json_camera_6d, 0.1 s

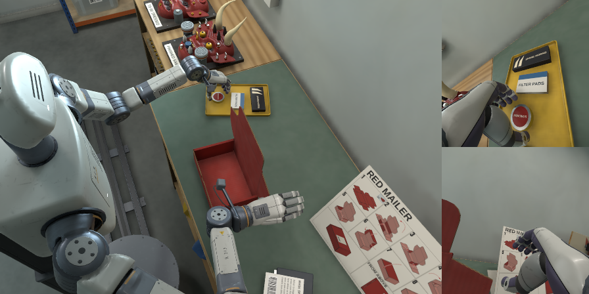R 191 154 1038, 63 -2 77, 73 -32 -60, 60, tips 15 9 125, 21 84 125, 4 85 125, -13 85 122, -27 87 109. L -10 -222 1497, -1 53 85, -85 45 -29, 65, tips 15 -7 124, 21 -86 125, 4 -87 125, -12 -87 122, -27 -89 109. Camera 1181, 0 -54 -84
{"right": {"position": [0.191, 0.154, 1.038], "rotation": [-0.257, -0.947, 0.191, 0.731, -0.320, -0.603], "gripper": 0.060, "thumb": [0.015, 0.009, 0.125], "index": [0.021, 0.084, 0.125], "middle": [0.004, 0.085, 0.125], "ring": [-0.013, 0.085, 0.122], "little": [-0.027, 0.087, 0.109]}, "left": {"position": [-0.010, -0.222, 1.497], "rotation": [0.529, 0.719, -0.450, -0.849, 0.445, -0.286], "gripper": 0.065, "thumb": [0.015, -0.007, 0.124], "index": [0.021, -0.086, 0.125], "middle": [0.004, -0.087, 0.125], "ring": [-0.012, -0.087, 0.122], "little": [-0.027, -0.089, 0.109]}}

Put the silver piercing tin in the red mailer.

{"right": {"position": [0.190, 0.154, 1.038], "rotation": [-0.256, -0.947, 0.193, 0.732, -0.320, -0.601], "gripper": 0.060, "thumb": [0.015, 0.010, 0.124], "index": [0.021, 0.084, 0.125], "middle": [0.004, 0.085, 0.125], "ring": [-0.013, 0.085, 0.122], "little": [-0.028, 0.087, 0.109]}, "left": {"position": [-0.011, -0.216, 1.507], "rotation": [0.529, 0.720, -0.449, -0.848, 0.447, -0.284], "gripper": 0.064, "thumb": [0.015, -0.007, 0.124], "index": [0.021, -0.086, 0.125], "middle": [0.004, -0.086, 0.125], "ring": [-0.012, -0.087, 0.122], "little": [-0.028, -0.090, 0.109]}}
